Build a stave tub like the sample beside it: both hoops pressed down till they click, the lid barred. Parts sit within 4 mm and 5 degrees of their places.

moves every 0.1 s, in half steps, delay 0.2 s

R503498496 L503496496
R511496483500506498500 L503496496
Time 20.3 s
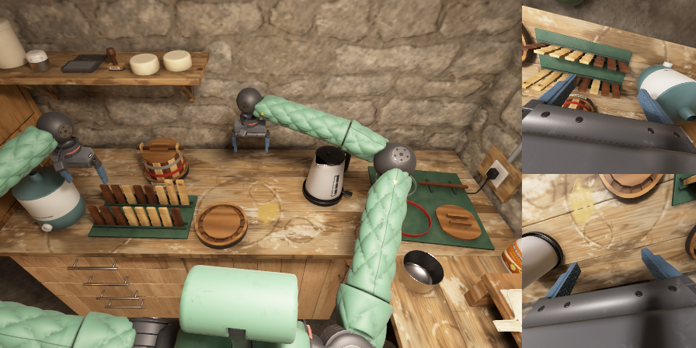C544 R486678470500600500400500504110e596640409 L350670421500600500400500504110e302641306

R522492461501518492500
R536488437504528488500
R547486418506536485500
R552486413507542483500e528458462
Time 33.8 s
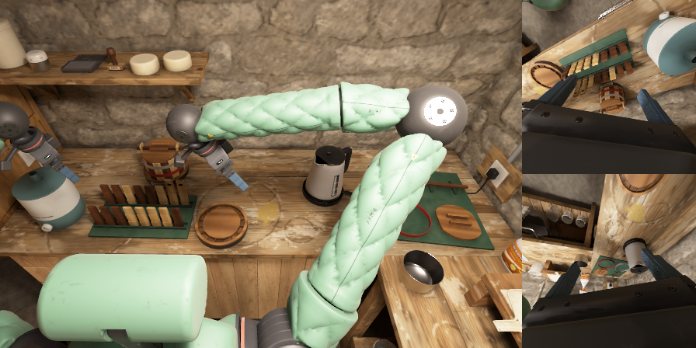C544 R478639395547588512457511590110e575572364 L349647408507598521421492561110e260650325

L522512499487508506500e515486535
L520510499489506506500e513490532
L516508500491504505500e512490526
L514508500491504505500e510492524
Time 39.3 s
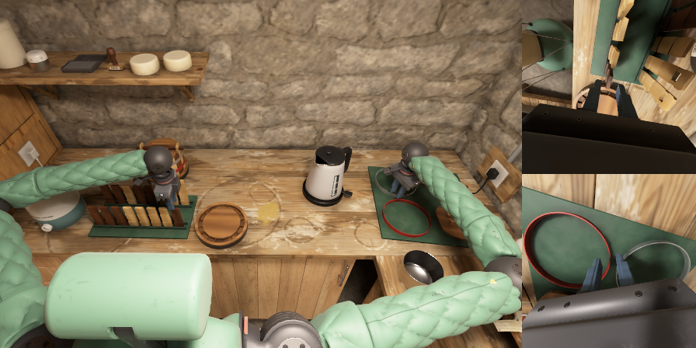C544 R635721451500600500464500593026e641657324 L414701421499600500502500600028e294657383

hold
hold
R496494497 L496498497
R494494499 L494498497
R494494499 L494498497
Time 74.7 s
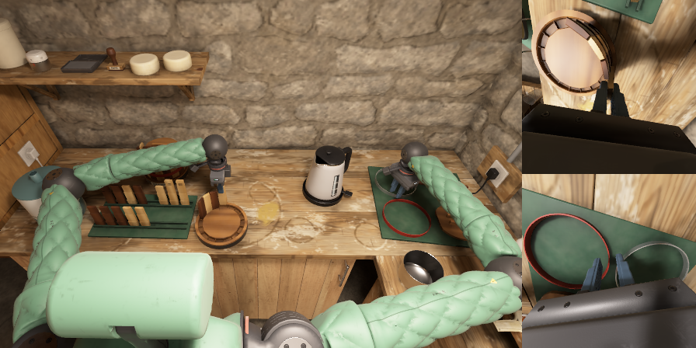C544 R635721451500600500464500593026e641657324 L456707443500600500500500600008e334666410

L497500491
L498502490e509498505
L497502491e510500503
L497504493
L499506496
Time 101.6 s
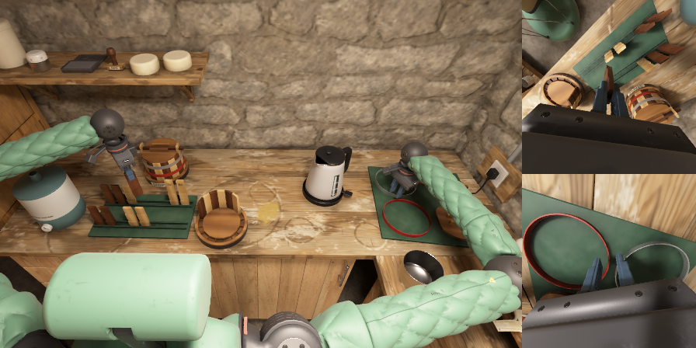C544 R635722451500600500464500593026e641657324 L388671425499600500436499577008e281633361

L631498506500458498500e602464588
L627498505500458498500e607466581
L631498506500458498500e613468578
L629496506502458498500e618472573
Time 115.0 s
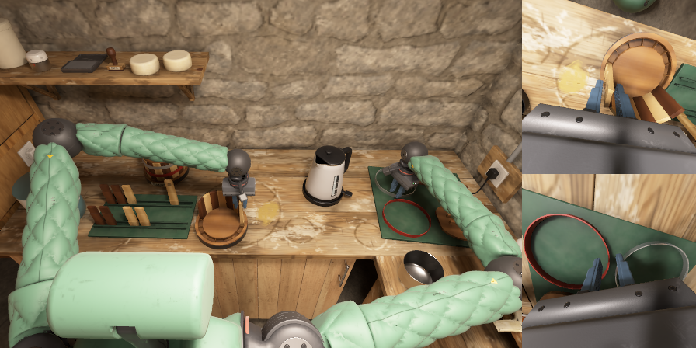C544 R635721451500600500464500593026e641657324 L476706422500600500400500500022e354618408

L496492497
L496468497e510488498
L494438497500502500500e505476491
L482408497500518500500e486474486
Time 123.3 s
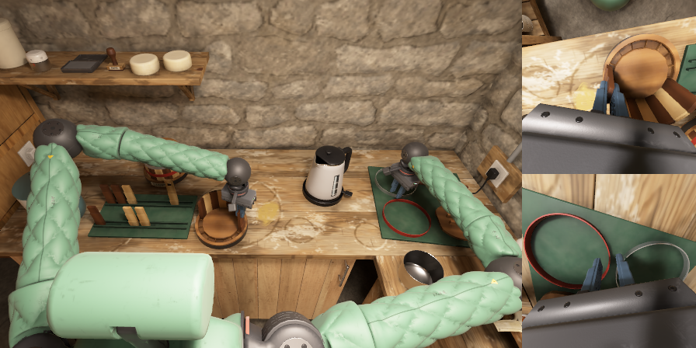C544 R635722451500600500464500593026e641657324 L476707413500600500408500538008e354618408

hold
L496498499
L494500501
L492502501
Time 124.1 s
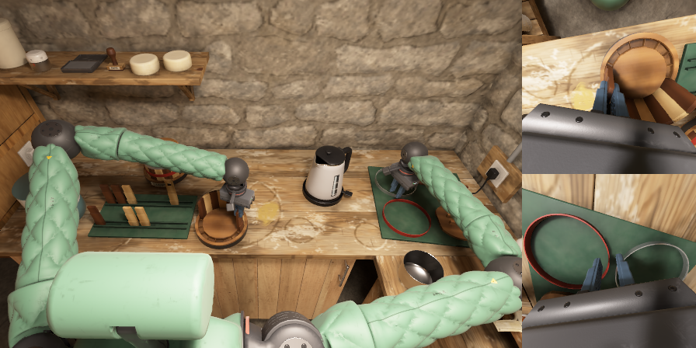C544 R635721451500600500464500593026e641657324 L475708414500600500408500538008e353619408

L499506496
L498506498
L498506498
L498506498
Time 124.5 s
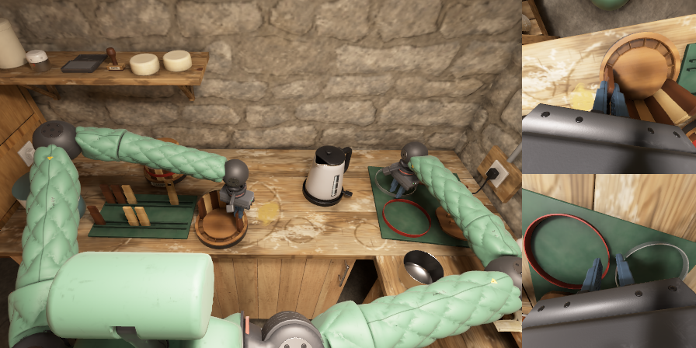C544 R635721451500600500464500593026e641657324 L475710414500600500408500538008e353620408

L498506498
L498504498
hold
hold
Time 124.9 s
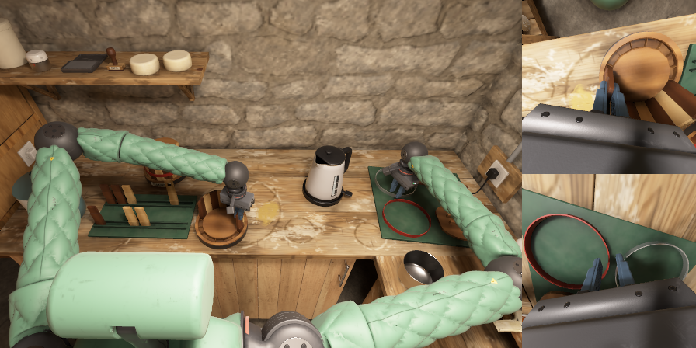C544 R635721451500600500464500593026e641657324 L475712414500600500408500538008e353621409

L496498497500500500514
hold
L498498498
hold
hold
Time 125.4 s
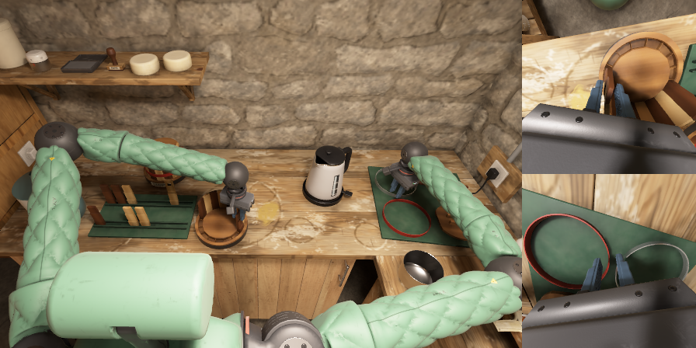C544 R635721451500600500464500593026e641657324 L474712414500600500408500538022e353621409

hold
hold
hold
L496470497
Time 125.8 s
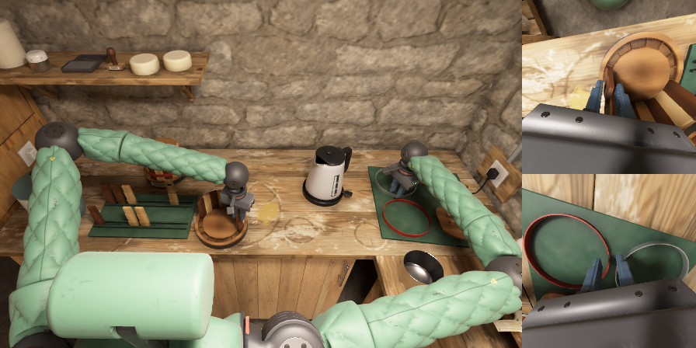C544 R635721451500600500464500593026e641657324 L475712414500600500408500538022e353621409

L492442499500504500500e495478491
L467422501500520498500e469476481
L437418502500538500500
L400444505500546500500
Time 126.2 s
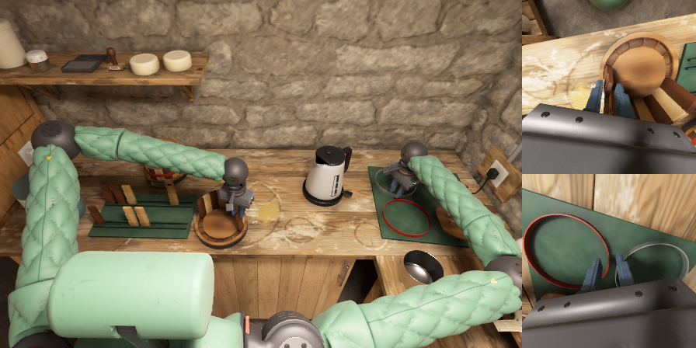C544 R635722451500600500464500593026e641657324 L474707415500600500408500539022e352618407

L377480507500546500503e392528465
L367496512500546500500e387534456
L369498512500546500500e390536451
L373500509500544502500e397538448
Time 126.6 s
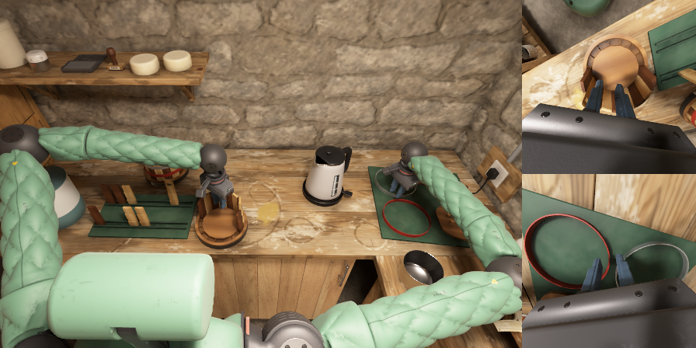C544 R634721451500600500464500593026e641657324 L455695416500600500425500566022e331618399

L371498509500544502500e396536440
L371498509500544500500e403538434
L367498510500544500500e408542429
L367498510500546502500e412542426
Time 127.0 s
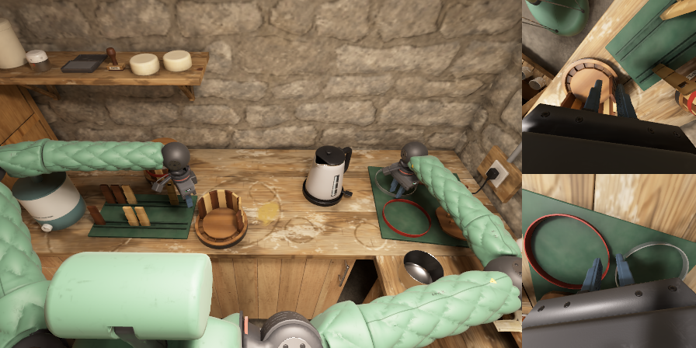C544 R635721451500600500464500593026e641657324 L427695418500600500451500587025e305625385

L371498511500544502503e422538425
L377500511502542500500e432538427
L387506509502540500500e445536435
L424518505500528502500e467528463
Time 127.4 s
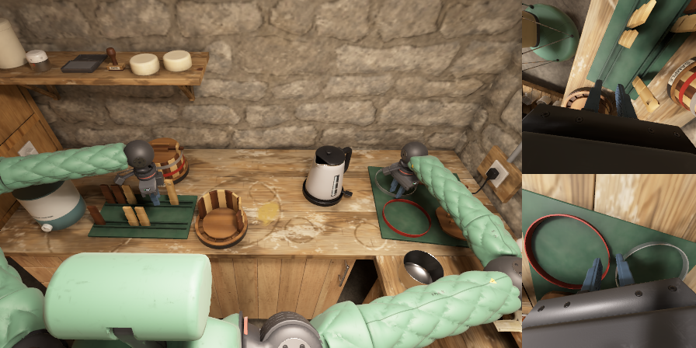C544 R634721451500600500464500593026e641657324 L402695420500600500479500598025e284634366

L464528500500512502500e489520490
L488526500
L496514499
L498504498
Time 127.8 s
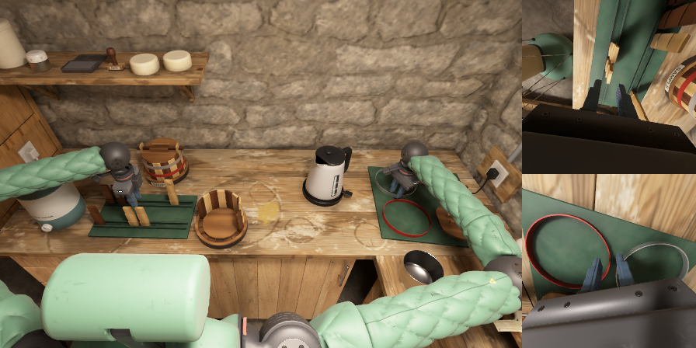C544 R634721451500600500464500593026e641657324 L381699422500600500503500600028e274640354

hold
hold
hold
L498520498500500500496
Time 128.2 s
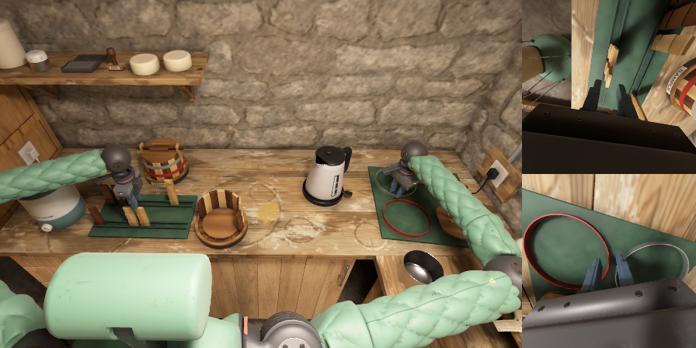C544 R635722451500600500464500593026e641657324 L381701422500600500503500600028e274641354

L498540498500500500492
L498548498
L499544496
L499532496e506510513
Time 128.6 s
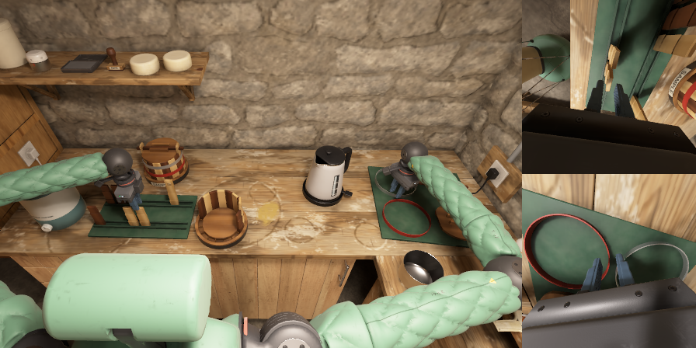C544 R635721451500600500464500593026e641657324 L381706422500600500503500600020e274643355

L498520498e504504511
L498508498
hold
L498498498
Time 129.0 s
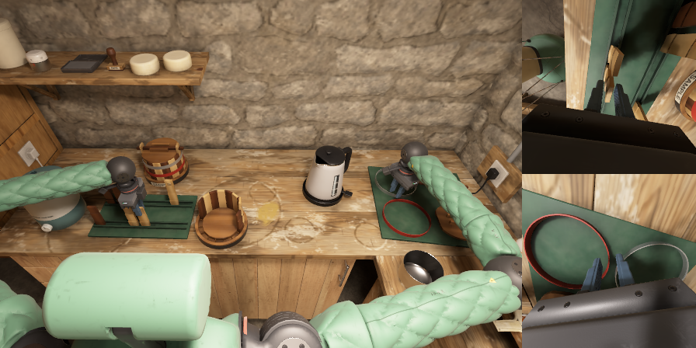C544 R634721451500600500464500593026e641657324 L381714422500600500503500600020e274646356

L498498498500500500480
hold
hold
hold
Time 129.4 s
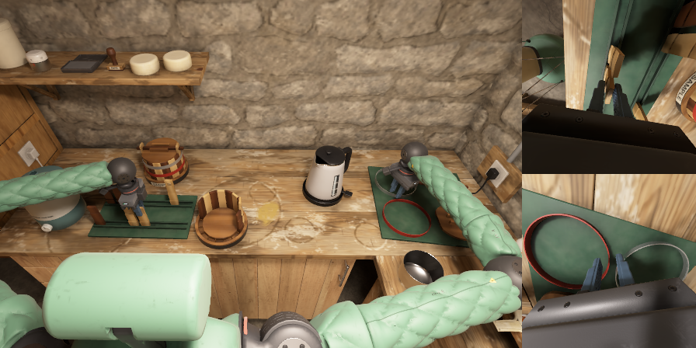C544 R634721451500600500464500593026e641657324 L381714422500600500503500600009e274646356

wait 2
L498472498
L505448497500498498500
L540442490500484498500e526470530
L578454482500470500500e549458560
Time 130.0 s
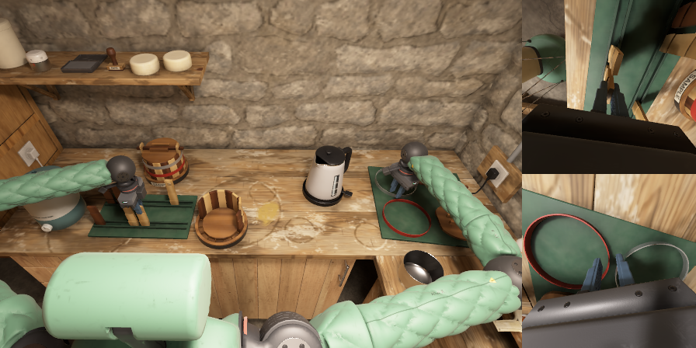C544 R634721451500600500464500593026e641657324 L381711422500600500503500600008e274645356

L604472480500466502500
L621488478500464500500
L623498476500464498500e589474593
L621498474500464498500e596470590
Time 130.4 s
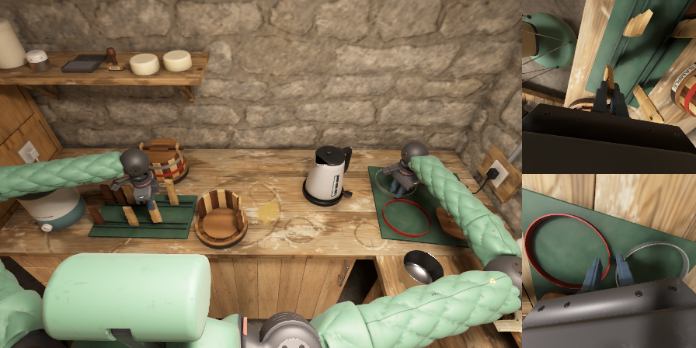C544 R635722451500600500464500593026e641657324 L399703419499600500482500598008e282637365

L617498474500464498500e600472584
L622498472500462498500e612478586
L621498474500464500500e615478580
L623498474500464498500e622478573
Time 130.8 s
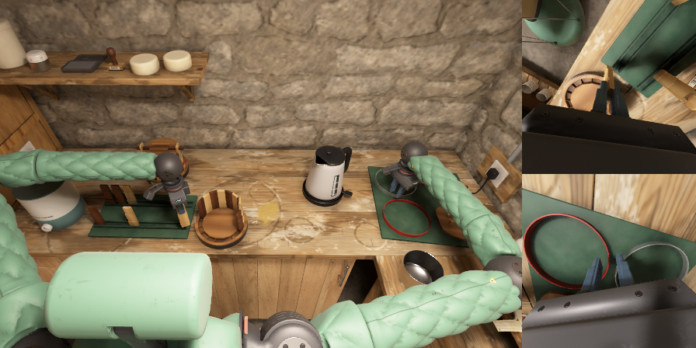C544 R634721451500600500464500593026e641657324 L427703414500600500456500590008e302630384

L623498474500464498500e623478565
L619496476500468498500
L603496477500482498500
L584498481
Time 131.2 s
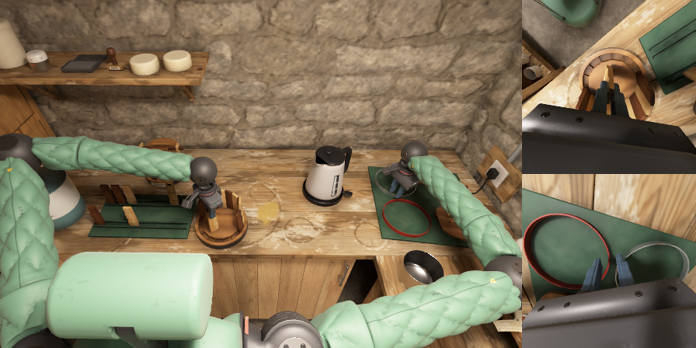C544 R635722451500600500464500593026e641657324 L451703410500600500435500576008e327624399

L554510488
L529518494e546510519
L512518498500500500500e528512514
L500508500e515510508
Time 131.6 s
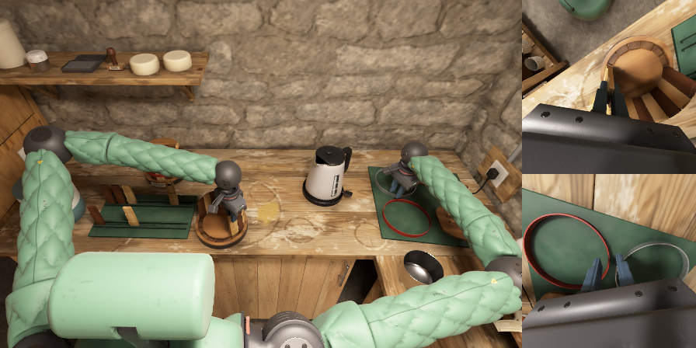C544 R635722451500600500464500593026e641657324 L470704406500600500429500571008e345623407

hold
L498498498
hold
hold
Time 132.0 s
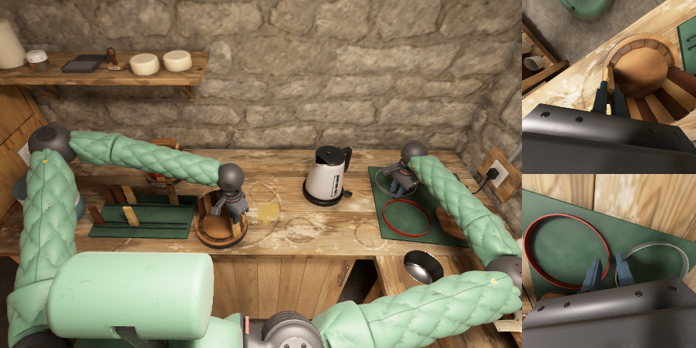C544 R634721451500600500464500593026e641657324 L471707407500600500429500571008e348624408

L496498497
L494500499
L494500501
L493502503
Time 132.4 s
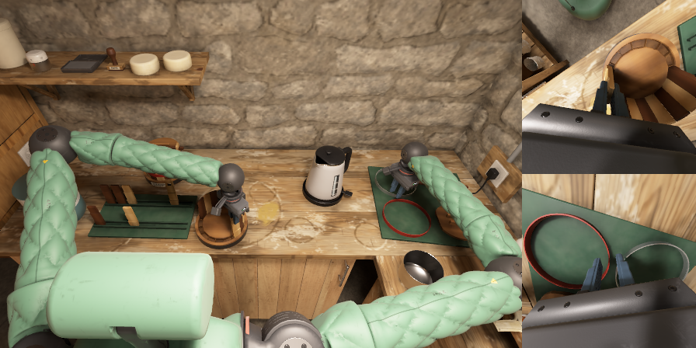C544 R635721451500600500464500593026e641657324 L471707407500600500429500571008e348624408

L493502503
L494504501
L496506497
L498506498
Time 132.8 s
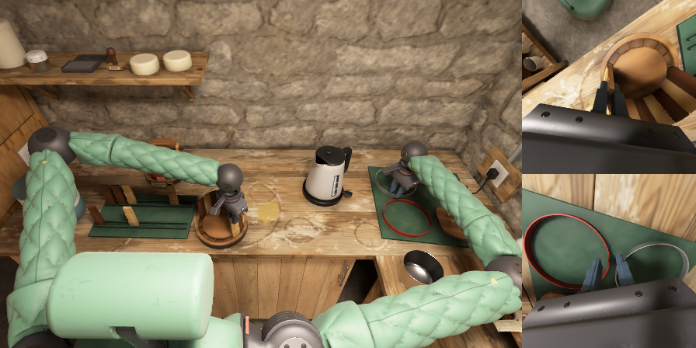C544 R634721451500600500464500593026e641657324 L470708408500600500429500571008e347625408

L498506498
L498506498
L498506498
L498506498
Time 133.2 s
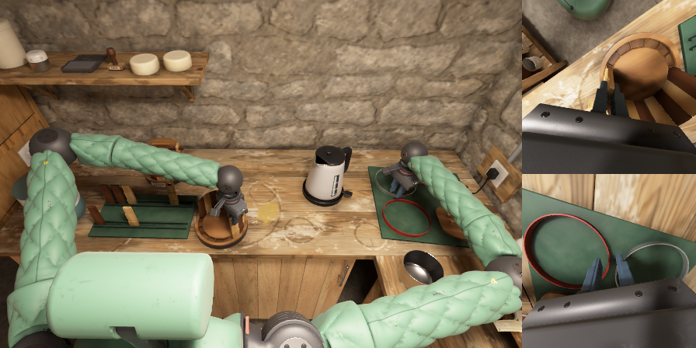C544 R635721451500600500464500593026e641657324 L470710408500600500429500571008e347626408

L498508498
hold
hold
L496498497500500500514
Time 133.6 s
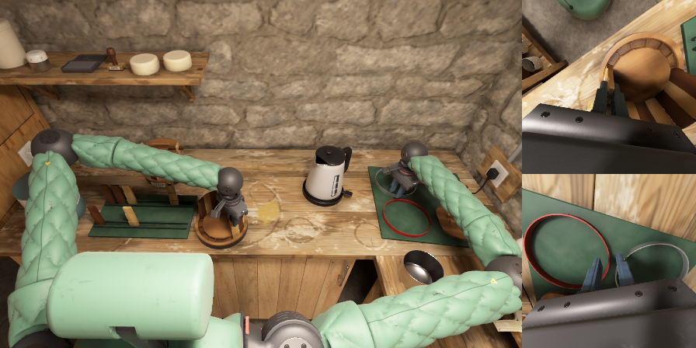C544 R635721451500600500464500593026e641657324 L470712408500600500429500571008e347627409

hold
L498498498
hold
hold
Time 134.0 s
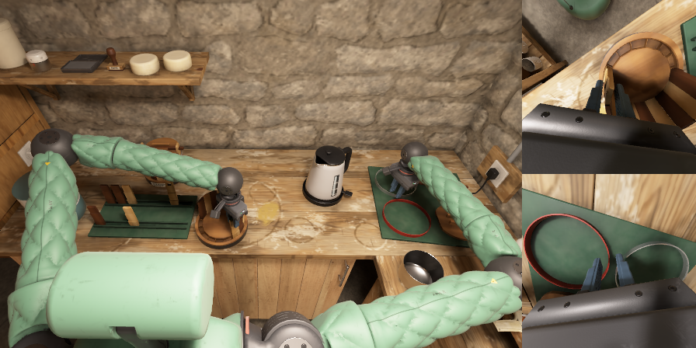C544 R635721451500600500464500593026e641657324 L470712408500600500429500571022e347627409

hold
hold
hold
L496468497
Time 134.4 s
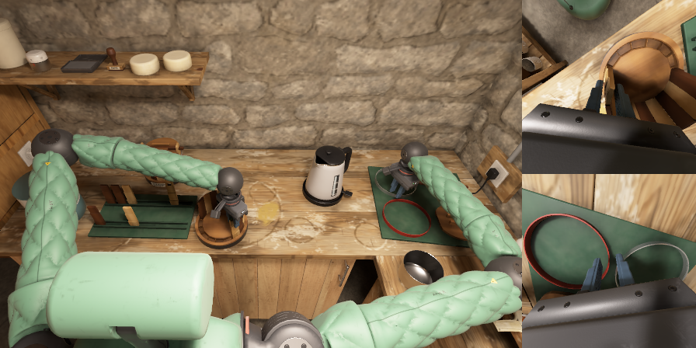C544 R635721451500600500464500593026e641657324 L470712408500600500429500571022e347627409

L492438499
L464420509502510500500e467472479
L432420520500520500500e434478468
L398446533500524498500e407504461
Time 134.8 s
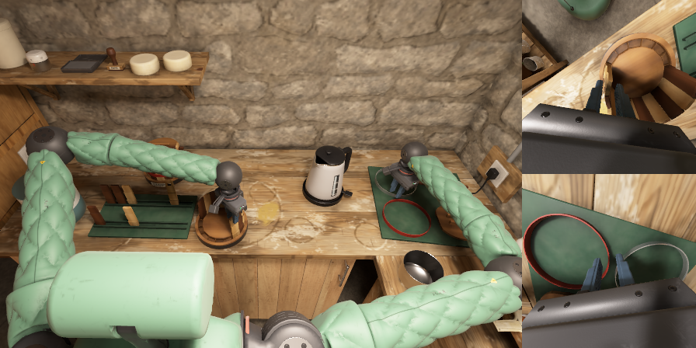C544 R635722451500600500464500593026e641657324 L470706408500600500430500571022e346624408

L378480542500524500500e395524460
L370498545500524500500e396532454
L374500545500524500503e402534451
L372498545500524502500e405536447
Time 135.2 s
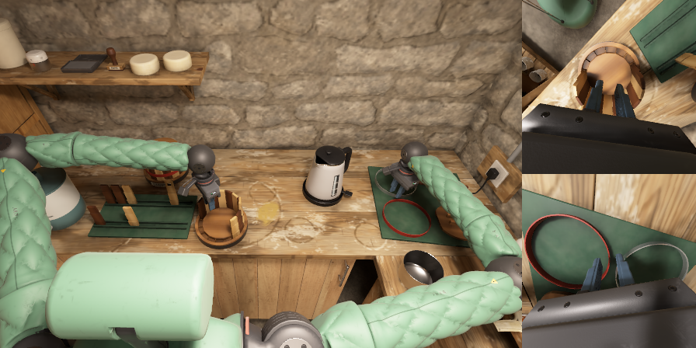C544 R634721451500600500464500593026e641657324 L447695416500600500444500583022e325623398

L372496543500522502500e413532444
L370498545500522500500e418534441
L370498545502524500500e422534440
L368498544502524502500e434532443
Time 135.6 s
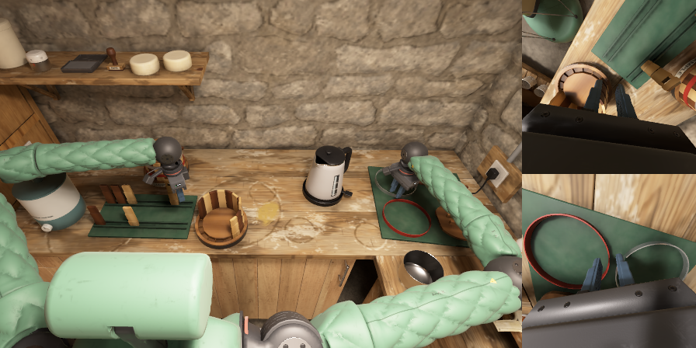C544 R635721451500600500464500593026e641657324 L419695426500600500459500591025e302629384

L372498545500522502500e443528447
L370498545500522500500e448528445
L370498545502524500503e453528448
L370496545502524502500e461524453
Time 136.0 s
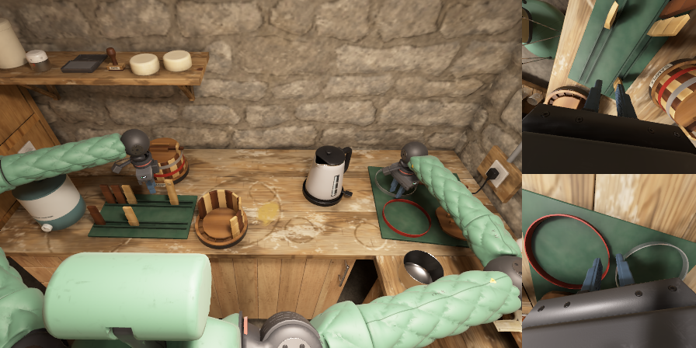C544 R634721451500600500464500593026e641657324 L394695434500600500474500597025e286636369

L372496545502524502500e470520461
L378498542500522500500e477518468
L387504539500520500500
L421518526502514500500
